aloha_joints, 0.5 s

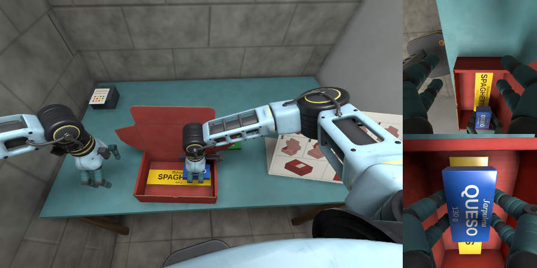R joints 72 28 -106 100 -112 70 95, 397 -72 886, 0 0 -100, -96 28 0, 45, tips 19 -31 130, 19 31 131, -19 31 131, -19 -30 131. L joints 104 51 -122 114 -91 67 45, 424 202 1001, 0 0 -100, 96 -28 0, 76, tips 19 46 131, 19 -46 131, -19 -46 131, -19 46 131. Torso joints 819. Base. Head -15 54. Camera 125 -18 1509, 57 -15 -81, -26 -97 0
[1.813, 0.889, -2.122, 1.998, -1.585, 1.176, 0.783, 0.68, 0.019, 0.046, 0.131, 0.019, -0.046, 0.131, -0.019, -0.046, 0.131, -0.019, 0.046, 0.131, 1.255, 0.497, -1.845, 1.753, -1.947, 1.220, 1.652, 0.41, 0.019, -0.031, 0.130, 0.019, 0.031, 0.131, -0.019, 0.031, 0.131, -0.019, -0.030, 0.131, 0.819, 0.000, 0.000, 0.000, -0.263, 0.942]

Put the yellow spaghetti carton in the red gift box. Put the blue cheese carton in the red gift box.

[1.812, 0.889, -2.122, 1.998, -1.585, 1.175, 0.784, 0.69, 0.019, 0.047, 0.131, 0.019, -0.047, 0.131, -0.019, -0.047, 0.131, -0.019, 0.047, 0.131, 1.179, 0.452, -1.884, 1.643, -2.003, 1.138, 1.634, 0.28, 0.019, -0.009, 0.125, 0.019, -0.004, 0.117, -0.019, -0.005, 0.116, -0.019, 0.006, 0.116, 0.819, 0.000, 0.000, 0.000, -0.260, 0.942]
